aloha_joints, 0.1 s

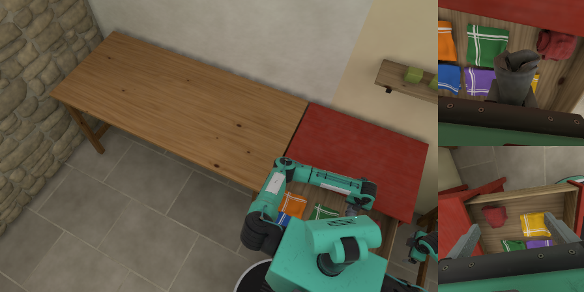R joints 45 82 -59 139 67 -80 147, 391 -353 940, 17 0 -99, -99 0 -17, 108. L joints 65 5 -85 90 65 -92 83, 500 -99 858, 0 0 -100, 0 -100 0, 24. Torso joints 668. Base. Camera -273 174 2385, 45 27 -85, 47 -88 -4
[1.138, 0.093, -1.484, 1.570, 1.139, -1.610, 1.450, 0.22, 0.786, 1.431, -1.035, 2.420, 1.175, -1.394, 2.561, 0.98, 0.668, 0.000, 0.000, 0.000]

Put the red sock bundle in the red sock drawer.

[1.107, 0.063, -1.508, 1.516, 1.106, -1.572, 1.438, 0.20, 0.787, 1.431, -1.034, 2.420, 1.176, -1.394, 2.561, 0.98, 0.667, 0.000, 0.000, 0.000]
